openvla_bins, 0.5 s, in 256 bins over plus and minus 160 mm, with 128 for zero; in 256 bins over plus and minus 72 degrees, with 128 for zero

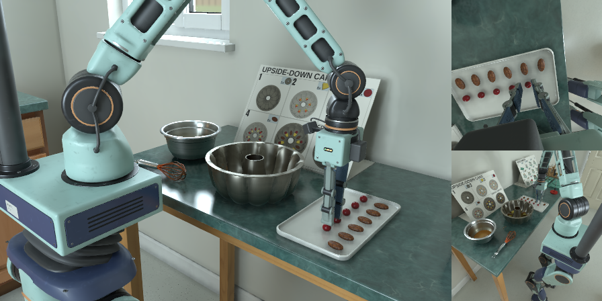R 226 130 887, -1 94 33, -64 25 -73, 26. Base. Camera 473, 0 -94 -34

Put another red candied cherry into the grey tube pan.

127 142 132 128 128 128 48 128 128 128
